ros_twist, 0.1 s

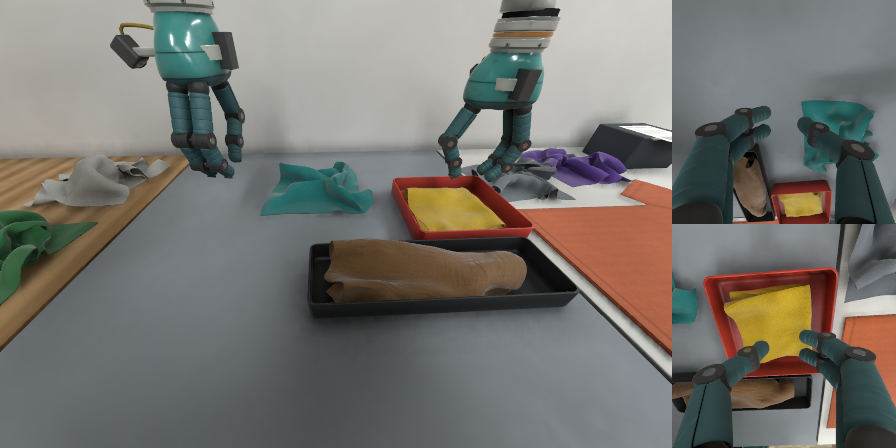R 540 -210 88, -1 0 -100, 5 -100 0, 33, tips 0 -25 146, 12 25 146, -12 25 147. L 500 147 120, 0 0 -100, 99 -11 0, 29, tips 0 24 145, 12 -22 146, -12 -22 147. Base. Head 0 38. Camera 194 0 249, 79 0 -62, 0 -100 0

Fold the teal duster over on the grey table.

right_twist: {linear: {x: 0.021, y: 0.149, z: 0.034}, angular: {x: 0.00, y: 0.00, z: 0.00}}
right_gripper: {position: 0.029}
right_thumb: {thumb_x: 0.000, thumb_y: 0.011, thumb_z: -0.010}
right_index: {index_x: 0.000, index_y: 0.000, index_z: 0.000}
right_middle: {middle_x: 0.000, middle_y: 0.000, middle_z: 0.000}
left_twist: {linear: {x: 0.122, y: -0.036, z: -0.045}, angular: {x: 0.00, y: 0.00, z: 0.00}}
left_gripper: {position: 0.030}
left_thumb: {thumb_x: 0.000, thumb_y: 0.000, thumb_z: 0.000}
left_index: {index_x: 0.000, index_y: 0.000, index_z: 0.000}
left_middle: {middle_x: 0.000, middle_y: 0.000, middle_z: 0.000}
cmd_vel: {linear: {x: 0.000, y: 0.000}, angular: {z: 0.00}}
head: {pan: 0.00, tilt: 0.00}
